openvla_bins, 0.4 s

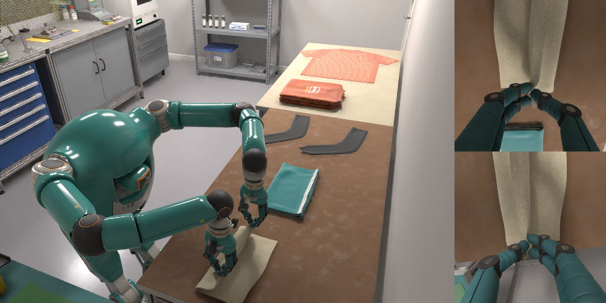R -18 328 1038, 1 84 54, 88 26 -41, 0, tips 0 -10 146, 12 3 146, -12 3 146. L 84 224 1198, 2 84 54, -88 -24 41, 0, tips 0 9 146, 12 -4 147, -12 -4 147. Base. Camera 1738, -3 -85 -53

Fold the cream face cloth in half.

159 165 132 128 128 128 0 128 128 128 128 128 128 128 128 128 158 164 130 128 128 128 1 128 128 128 128 128 128 128 128 128 128 128 128
